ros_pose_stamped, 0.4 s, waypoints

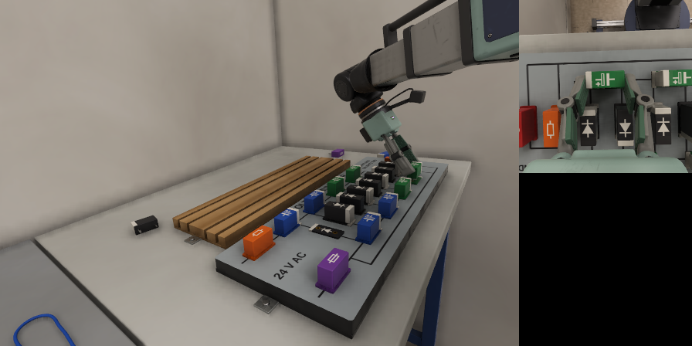R 425 -347 53, -57 0 -82, 0 100 0, 45. Base. Camera 279 335 256, 62 -72 -30, -77 -63 -9
pose: {position: {x: 0.4249, y: -0.3475, z: 0.0529}, orientation: {x: 0.002, y: -0.954, z: -0.002, w: 0.299}}
gripper: {position: 0.0447}
base: {forward: 0.0000, left: 0.0000, turn_left: 0.000}

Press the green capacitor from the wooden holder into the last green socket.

pose: {position: {x: 0.4207, y: -0.3469, z: 0.0340}, orientation: {x: 0.002, y: -0.957, z: -0.003, w: 0.291}}
gripper: {position: 0.0298}
